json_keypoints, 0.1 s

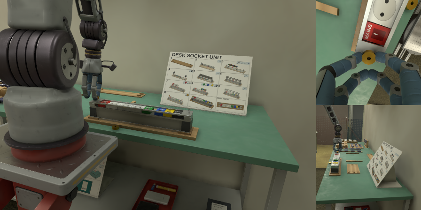R 621 111 100, -3 8 -100, -95 -32 0, 18, tips 18 -16 146, 18 18 146, -18 5 145, -18 -5 145. Base. Camera -65 -368 322, 91 27 -30, 30 -95 4
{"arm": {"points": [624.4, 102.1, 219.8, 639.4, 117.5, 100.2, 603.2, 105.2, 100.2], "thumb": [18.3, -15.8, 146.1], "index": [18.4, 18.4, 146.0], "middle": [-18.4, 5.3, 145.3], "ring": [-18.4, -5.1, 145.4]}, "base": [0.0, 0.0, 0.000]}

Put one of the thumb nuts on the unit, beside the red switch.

{"arm": {"points": [622.4, 104.2, 218.9, 636.8, 118.7, 99.2, 601.9, 106.1, 99.2], "thumb": [18.4, -16.7, 146.0], "index": [18.4, 18.9, 146.5], "ring": [-18.4, -5.6, 145.9]}}
